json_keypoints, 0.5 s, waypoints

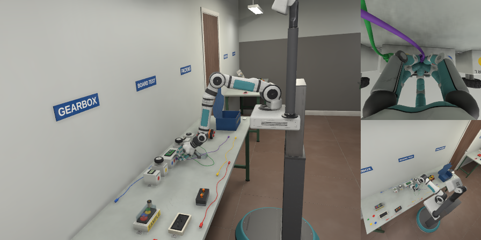R 684 149 50, 75 8 -65, 45 66 60, 5, tips 0 -15 145, 15 2 144, 5 6 141, -6 7 141, -4 -4 140. Base. Camera -27 1761 843, 37 -89 -28, -93 -36 -8
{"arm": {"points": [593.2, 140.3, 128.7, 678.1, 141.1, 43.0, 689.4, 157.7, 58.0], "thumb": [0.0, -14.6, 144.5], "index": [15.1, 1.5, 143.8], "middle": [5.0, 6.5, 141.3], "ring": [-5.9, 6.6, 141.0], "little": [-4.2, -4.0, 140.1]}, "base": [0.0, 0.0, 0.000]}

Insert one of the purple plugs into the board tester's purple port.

{"arm": {"points": [595.0, 140.6, 128.6, 682.0, 142.9, 45.3, 690.9, 156.1, 57.4], "thumb": [0.0, -13.6, 144.5], "index": [14.0, 1.6, 143.8], "middle": [4.9, 5.5, 141.3], "ring": [-5.9, 5.6, 141.0], "little": [-3.1, -4.0, 140.1]}, "base": [0.2, 0.1, 0.000]}
